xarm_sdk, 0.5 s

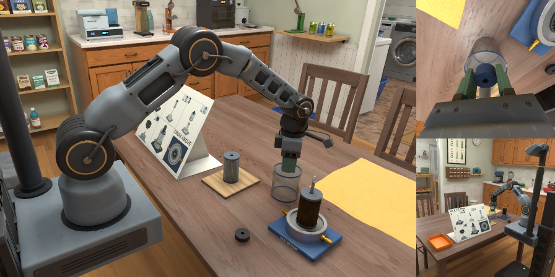R 606 -84 873, 1 0 -100, -72 -70 -1, 39. Base. Camera -29 -635 1358, 48 76 -45, 85 -53 0
arm.set_servo_cartesian([606.0, -83.8, 872.8, -179.6, -0.4, -46.0])
arm.set_gripper_position(351)
base.move(0.0, 0.0, 0.0)

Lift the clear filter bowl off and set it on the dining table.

arm.set_servo_cartesian([605.1, -84.8, 871.0, -179.6, -0.3, -45.9])
arm.set_gripper_position(685)
